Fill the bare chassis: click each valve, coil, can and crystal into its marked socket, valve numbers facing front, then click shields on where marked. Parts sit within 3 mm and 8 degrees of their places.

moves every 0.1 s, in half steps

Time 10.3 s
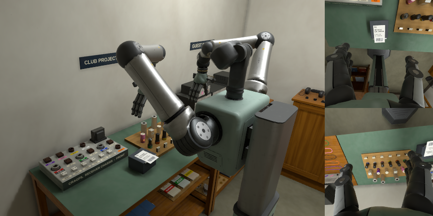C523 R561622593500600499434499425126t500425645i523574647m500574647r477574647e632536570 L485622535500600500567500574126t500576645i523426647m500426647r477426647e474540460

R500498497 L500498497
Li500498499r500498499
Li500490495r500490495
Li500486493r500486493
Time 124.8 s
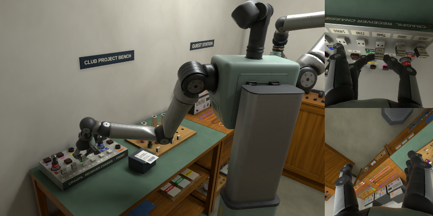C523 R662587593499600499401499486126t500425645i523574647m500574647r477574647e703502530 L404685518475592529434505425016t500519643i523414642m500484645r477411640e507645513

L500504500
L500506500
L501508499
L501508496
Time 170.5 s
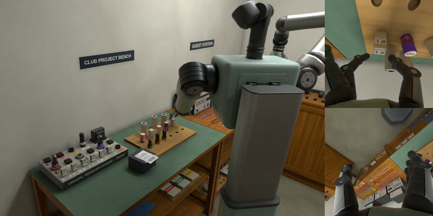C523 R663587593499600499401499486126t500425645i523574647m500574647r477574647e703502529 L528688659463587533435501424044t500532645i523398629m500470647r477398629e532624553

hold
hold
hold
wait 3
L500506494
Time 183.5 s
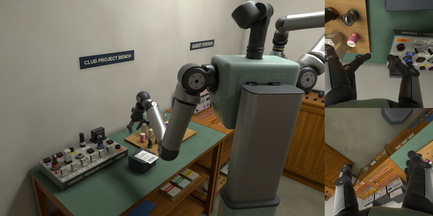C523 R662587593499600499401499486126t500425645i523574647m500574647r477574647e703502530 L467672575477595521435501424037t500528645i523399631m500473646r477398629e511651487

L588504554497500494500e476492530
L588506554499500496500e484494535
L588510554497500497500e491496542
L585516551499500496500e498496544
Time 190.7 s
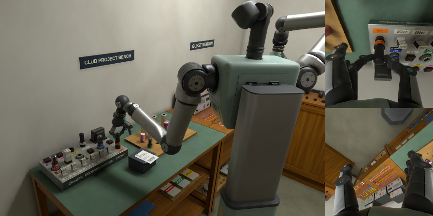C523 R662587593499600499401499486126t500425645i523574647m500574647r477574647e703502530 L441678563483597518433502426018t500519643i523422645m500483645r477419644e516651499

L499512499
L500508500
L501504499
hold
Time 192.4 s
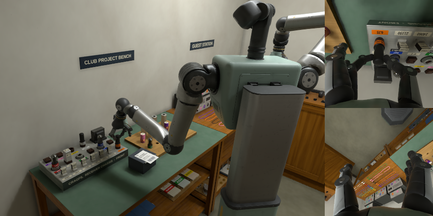C523 R663588593499600499401499486126t500425645i523574647m500574647r477574647e703502530 L441681563483597519432502426018t500518642i523422645m500483644r477419644e517651500

L501494499t500470484m500546470
L501494499t500470485m500544472
Lt500472486m500543473
Lt500473487m500541475
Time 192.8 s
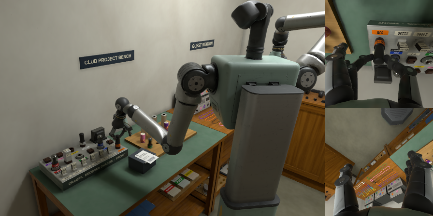C523 R662587593499600499401499486126t500425645i523574647m500574647r477574647e703502530 L441681563483597518432503426019t500519643i523422645m500483645r477419644e517651499

Lt500474488m500539477
Lt500480492m500530485
L499498499t500493498m500511497
Lt500500499m500500501
L500486500t500500499m500499500
L501472499t500500499
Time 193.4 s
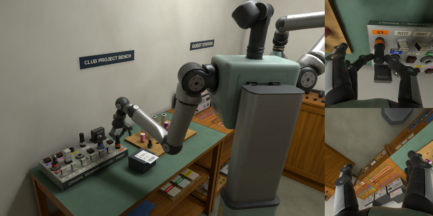C523 R662587593499600499401499486126t500425645i523574647m500574647r477574647e703502530 L441679563483597519433502426023t500522643i523422645m500481646r477419644e517651499

L508460500t500500499m500500499
L521456504t500502500m500498499
L545464514i500494497m500496500r500495497
L571478526501500501500t500503501i500486492m500496501r500488493
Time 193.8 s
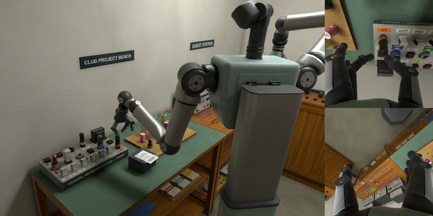C523 R662587593499600499401499486126t500425645i523574647m500574647r477574647e703502530 L446671565483597519432502426025t500523643i523421645m500480645r477418644e514651498

L586492533503498503500t500506502i500486492m500493502r500484489e504504462
L595500536504498504500i500487491r500485489
L595506536506498506500t500505501i500488491
L595510536506496506500i500490492r500493494
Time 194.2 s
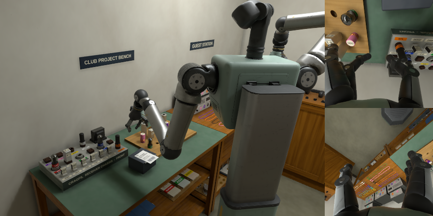C523 R662587593499600499401499486126t500425645i523574647m500574647r477574647e703502530 L465670573479595521434501425036t500528645i523405635m500474647r477405635e515651489

L595518536504496504500i500493495
L589526533503498503500i500496497m500499500r500494495
L575538527r500494495
L555544521503500500500r500496496
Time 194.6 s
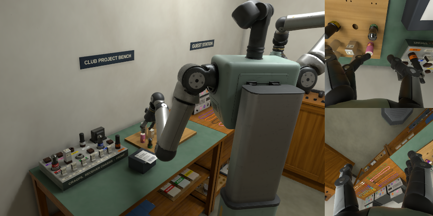C523 R662587593499600499401499486126t500425645i523574647m500574647r477574647e703502530 L484676581475594521435500424039t500529645i523398630m500473647r477400632e508650484

L532544513i500499499r500497497
L514538503
L504526499
L500516497
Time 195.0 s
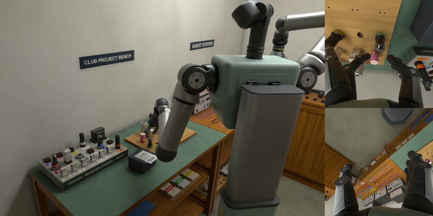C523 R662587593499600499401499486126t500425645i523574647m500574647r477574647e703502530 L489684582475594522436501424039t500529645i523399631m500472647r477398629e509650482

L499508499
hold
hold
hold
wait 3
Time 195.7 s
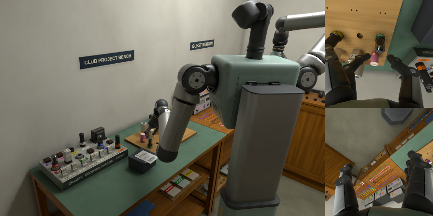C523 R662587593499600499401499486126t500425645i523574647m500574647r477574647e703502530 L489686583475594522435501424039t500529645i523399631m500472647r477397629e510650482

L500510497
L499522496t500499501m500502500
L497532497t500498500i500499499m500505499
L499534499t500490497i500501501m500517495r500504503
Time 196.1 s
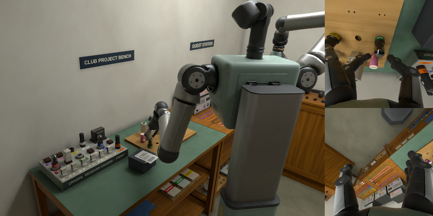C523 R662587593499600499401499486126t500425645i523574647m500574647r477574647e703502530 L489690582475594522435501424037t500529645i523399631m500474647r477397629e512650481

L500524497t500498500i500499499m500502500r500500501
L500514497t500496500i500498498m500502501
Lt500492498i500499499m500511497r500499500
L499502499t500476490i500501501m500536482r500504504
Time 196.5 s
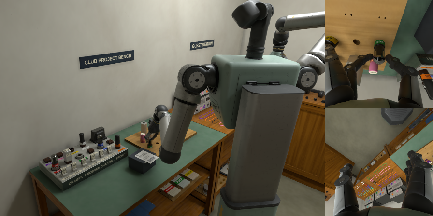C523 R663587593499600499401499486126t500425645i523574647m500574647r477574647e703502530 L489694582475594522435501424026t500524644i523400631m500480646r477398629e513651481

Lt500464480i500504504m500550463r500506505
Lt500463479i500507505m500550462r500506505
L499496499t500467483i500508506m500545470r500506505
L499490499t500473488i500507505m500539477r500506505
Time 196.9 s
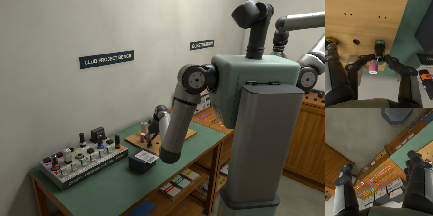C523 R662587593499600499401499486126t500425645i523574647m500574647r477574647e703502530 L489694582475594522435501424021t500521643i523406636m500483645r477404635e513651481

L500482497t500478492i500507504m500532484r500507505
L500472497t500483495i500507504m500525489r500507505
L500462497t500483494i500507504
L497452497i500507504m500526488r500504502
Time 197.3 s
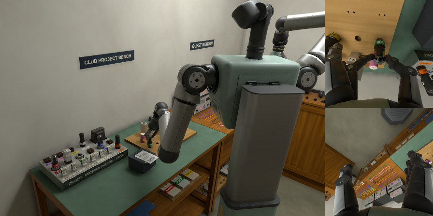C523 R662587593499600499401499486126t500425645i523574647m500574647r477574647e703502530 L489688582475594523435501424022t500522644i523414641m500482645r477411640e511650481

L493440496i500507503r500501500
L483428491e476496515
L473420484i500503501r500503501
L456422476t500480492i500502501m500529486r500505503
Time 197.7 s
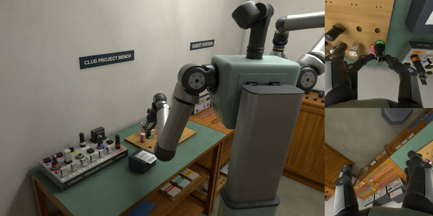C523 R662587593499600499401499486126t500425645i523574647m500574647r477574647e703502530 L485674581475594523435501424022t500522644i523421645m500482645r477414641e507650484

L438424469r500506503
L427436463t500476490m500534482r500505502
L420450459t500473487m500539477r500503501
L414462456t500469484m500543472r500503501
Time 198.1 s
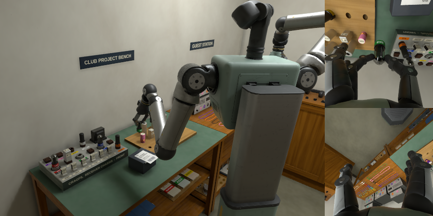C523 R662587593499600499401499486126t500425645i523574647m500574647r477574647e703502530 L470660573476594523435502424022t500522644i523423645m500482645r477420644e509650487

L411472456500500500500t500466481m500547466
L407482454t500463479m500550461
L407486454t500464479
L405490453501500501500e487494527
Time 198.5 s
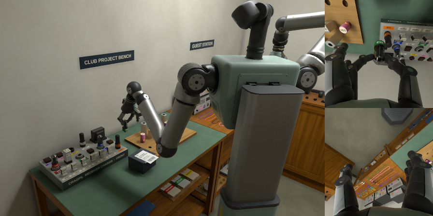C523 R662587593499600499401499486126t500425645i523574647m500574647r477574647e703502530 L450655564477594524435503424021t500521643i523423645m500482645r477422645e510650493

L407496454
L405498453500498500500
L405500453
L405504453500500500500
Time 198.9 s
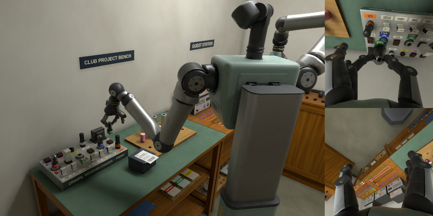C523 R662587593499600499401499486126t500425645i523574647m500574647r477574647e703502530 L430655554477594524435504424021t500521643i523423645m500482645r477422645e506648500

L405508453
L408510453501500501500
L408516453
L410526454
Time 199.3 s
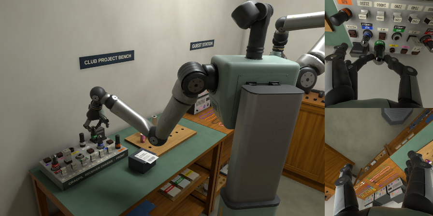C523 R662587593499600499401499486126t500425645i523574647m500574647r477574647e703502530 L409659544478594525435505425021t500521643i523423645m500482645r477422645e498644508

L417536459
L434546467
L452550474
L475546486
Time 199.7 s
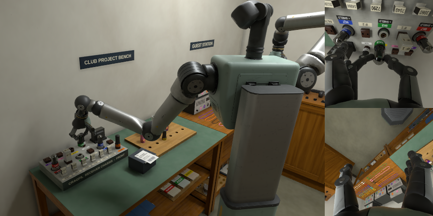C523 R662587593499600499401499486126t500425645i523574647m500574647r477574647e703502530 L394669537478594525435505425021t500521643i523423645m500482645r477422645e492639511

L489538491
L499526496
L501512499t500469483i500501500m500546468r500502501
L501506499t500474488i500505502m500540476r500506503
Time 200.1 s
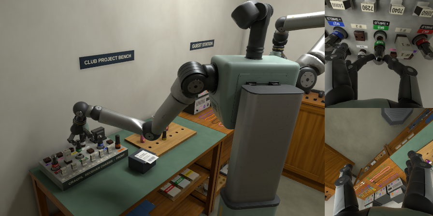C523 R662587593499600499401499486126t500425645i523574647m500574647r477574647e703502530 L393675536478594525435505424021t500521643i523423645m500482645r477422645e492640511

Lt500479492i500506502m500533483r500507503
Lt500484494i500503501m500526488r500504501
Li500499500r500499500
hold
Li500496499r500496498
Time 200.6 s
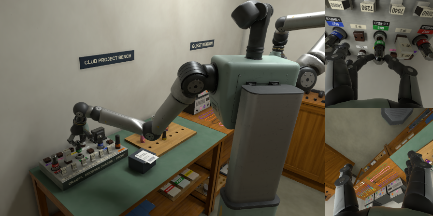C523 R662587593499600499401499486126t500425645i523574647m500574647r477574647e703502530 L393676536477594525435504424022t500522644i523425647m500482646r477425647e492640511

L504496499
hold
hold
hold
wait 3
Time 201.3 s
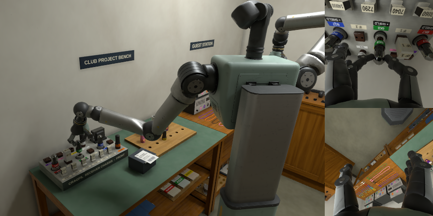C523 R662587593499600499401499486126t500425645i523574647m500574647r477574647e703502530 L393676536477594525435504424022t500522644i523423646m500482646r477424645e493640511

L501504501497500500500
L503510503
L503510500497500500500
L501508499
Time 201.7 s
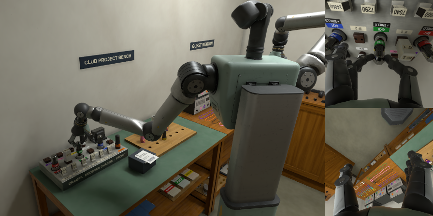C523 R662587593499600499401499486126t500425645i523574647m500574647r477574647e703502530 L393678537478595523435503424022t500522644i523423646m500482646r477424645e493640511

L500510497
L501514499
L501514499
L501508499
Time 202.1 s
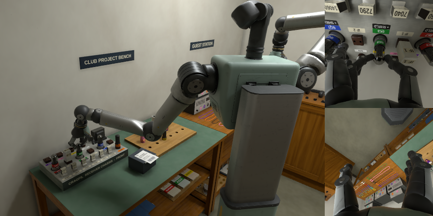C523 R662587593499600499401499486126t500425645i523574647m500574647r477574647e703502530 L393681537478595523435503424022t500522644i523423646m500482646r477424645e493640511

L501502499
hold
hold
L501512499
L501526499
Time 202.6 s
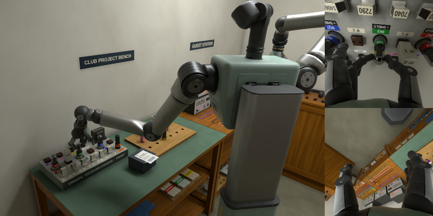C523 R662587593499600499401499486126t500425645i523574647m500574647r477574647e703502530 L393682537477595523435503424022t500521644i523423646m500482645r477424645e493640511

L504532499t500481493i500499499m500529486r500499500
L503538500t500477491m500535482
L501538501t500474488m500539478
Lt500470485m500543473
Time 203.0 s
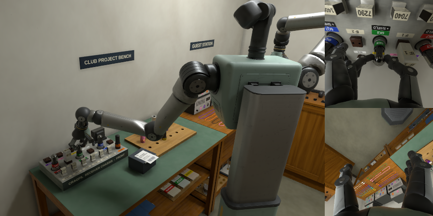C523 R664588593499600499401499486126t500425645i523574647m500574647r477574647e703502530 L393683537476594523435502424021t500521643i523423645m500482644r477423645e494640511

Lt500467482m500547468
Lt500464480m500550463
Lt500465480
L501520501
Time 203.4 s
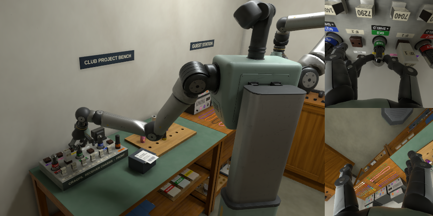C523 R663588593499600499401499486126t500425645i523574647m500574647r477574647e703502530 L393683536476594523435502424020t500520643i523422645m500482644r477423645e494640511

L501506501t500467482m500548467
L499498501t500470485m500545472
L500492500t500472487m500542475
L500490500t500474488m500540477
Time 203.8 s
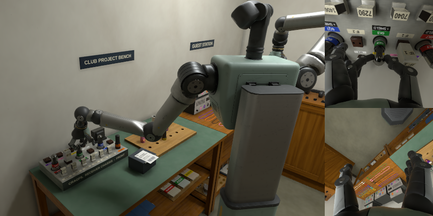C523 R662587593499600499401499486126t500425645i523574647m500574647r477574647e703502530 L393682537478595523435503424021t500521643i523422645m500483645r477423645e494641511

Lt500475489m500537479
Lt500477490m500534482
Lt500478491m500532484
Lt500484494m500524489
L499496501t500494498m500509497
Lt500500499m500501500
L500484500t500501500m500499500
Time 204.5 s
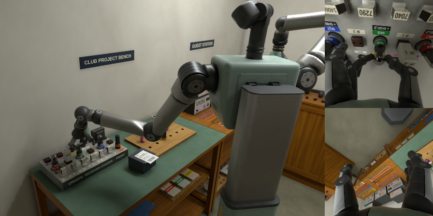C523 R662587593499600499401499486126t500425645i523574647m500574647r477574647e703502530 L393682537478595523435503424025t500524644i523422645m500481645r477423645e494641511

L501468501
L506454506m500499500
L517450511t500501500m500498500
L540460528t500503500i500492496m500495500r500492496
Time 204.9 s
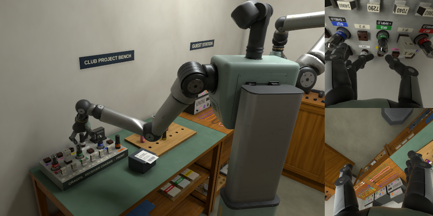C523 R662587593499600499401499486126t500425645i523574647m500574647r477574647e703502530 L395673539477595523435503424027t500524644i523422645m500480645r477422645e493640510

L561478550t500502501i500486492m500496501r500484491
L575490564501500501500t500505501i500486492m500493501r500483491
L582494568t500506501i500487491m500493501r500484490e544522487
L585498571501500501500i500490493r500489492e540520483
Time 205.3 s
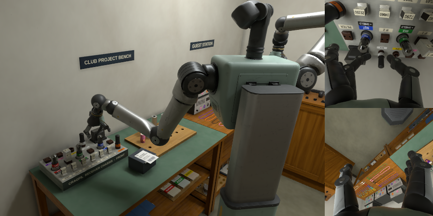C523 R662587593499600499401499486126t500425645i523574647m500574647r477574647e703502530 L412671553476594523435502424039t500529645i523407636m500473646r477403634e502645509

L583500570503500503500i500492494r500493494e537516483
L582500568503500503500
L583498570503500503500i500496497
L585498571503500503500i500497498r500497497
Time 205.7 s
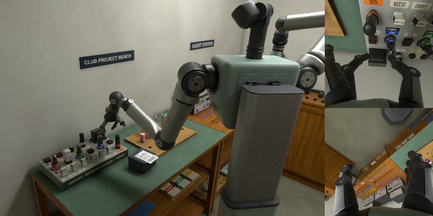C523 R662587593499600499401499486126t500425645i523574647m500574647r477574647e703502530 L430671569473593524435501424043t500531645i523400631m500471646r477400632e508648504

L583500570506500503500i500497498
L580500570506502503500
L582500571504502504500r500496496
L583500570503500503500
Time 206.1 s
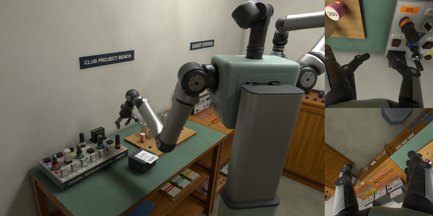C523 R662587593499600499401499486126t500425645i523574647m500574647r477574647e703502530 L448671585470592527435501424043t500531645i523397629m500471646r477400632e509649500

L582500568503500503500
L583498570506500503500
L582498568506500503500
L580500570504502504500
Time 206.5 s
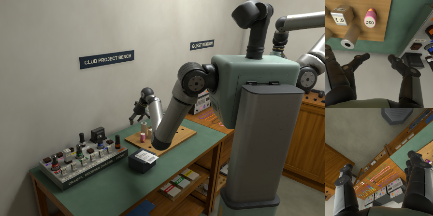C523 R662587593499600499401499486126t500425645i523574647m500574647r477574647e703502530 L466671600468590529436501424043t500531645i523397629m500471646r477400631e504647502

L582500571504502504500
L583500570504500501500
L582500568504500501500
L582502568503500503500
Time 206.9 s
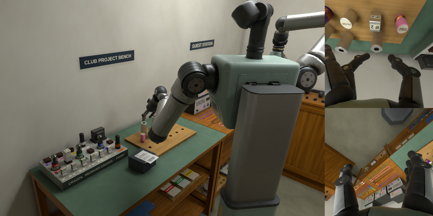C523 R662587593499600499401499486126t500425645i523574647m500574647r477574647e703502530 L484671616465588531436501424043t500531645i523397629m500471646r477400631e499643512

L582504568503500503500
L583508570
L580514570503502500500
L579520568e558484569
